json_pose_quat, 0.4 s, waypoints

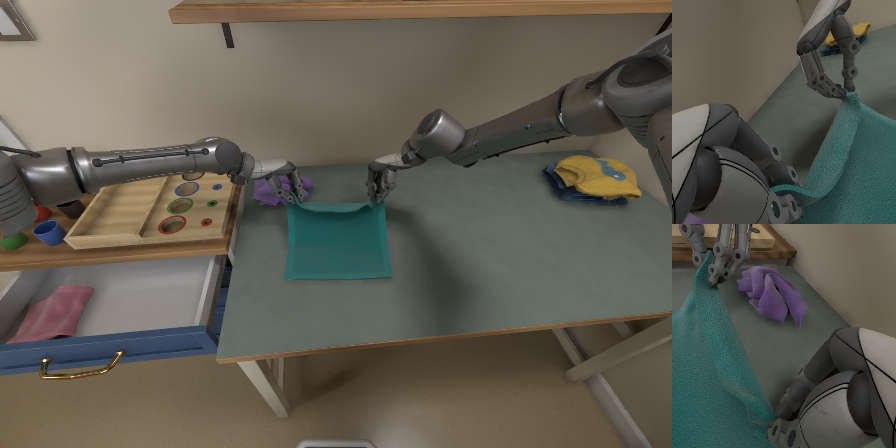R 712 -111 894, -24 10 -97, 73 67 -11, 0, tips 18 47 132, 17 64 135, 6 63 135, -11 54 130. L 713 111 895, -7 -36 -93, -64 73 -23, 0, tips 18 -45 134, 25 -58 136, 6 -56 135, -11 -51 132. Base. Head 0 46. Camera 137 0 1395, 69 0 -72, 0 -100 0
{"right": {"position": [0.712, -0.111, 0.894], "rotation": [0.130, -0.404, -0.906, 0.000], "gripper": 0.000, "thumb": [0.018, 0.047, 0.132], "index": [0.017, 0.064, 0.135], "middle": [0.006, 0.063, 0.135], "ring": [-0.011, 0.054, 0.130]}, "left": {"position": [0.713, 0.111, 0.895], "rotation": [0.095, 0.328, -0.926, 0.158], "gripper": 0.000, "thumb": [0.018, -0.045, 0.134], "index": [0.025, -0.058, 0.136], "middle": [0.006, -0.056, 0.135], "ring": [-0.011, -0.051, 0.132]}, "base": [0.000, 0.000, 0.000], "head": [0.001, 0.801]}

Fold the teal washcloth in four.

{"right": {"position": [0.714, -0.111, 0.894], "rotation": [0.132, -0.402, -0.906, 0.001], "thumb": [0.021, 0.075, 0.116], "index": [0.022, 0.043, 0.126], "middle": [0.006, 0.051, 0.130]}, "left": {"rotation": [0.095, 0.329, -0.926, 0.158], "thumb": [0.022, -0.082, 0.113], "index": [0.020, -0.035, 0.124], "middle": [0.006, -0.045, 0.129], "ring": [-0.011, -0.052, 0.132]}, "head": [0.006, 0.793]}
